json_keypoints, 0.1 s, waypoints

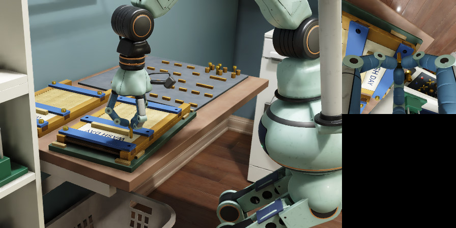R 378 355 99, 0 0 -100, 35 94 0, 9, tips 0 -12 132, 11 6 132, -11 6 132. Base. Camera 148 1351 550, 12 -92 -38, -99 -15 4
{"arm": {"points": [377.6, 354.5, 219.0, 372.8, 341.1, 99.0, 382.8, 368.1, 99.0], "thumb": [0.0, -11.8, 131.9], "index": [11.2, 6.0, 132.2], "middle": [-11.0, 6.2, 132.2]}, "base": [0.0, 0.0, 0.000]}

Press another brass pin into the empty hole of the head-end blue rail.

{"arm": {"points": [381.1, 367.2, 209.6, 377.0, 357.9, 89.6, 383.9, 376.7, 89.5], "thumb": [0.0, -9.3, 130.5], "index": [4.7, 2.6, 127.3], "middle": [-4.5, 2.8, 127.3]}, "base": [0.1, -0.1, 0.000]}
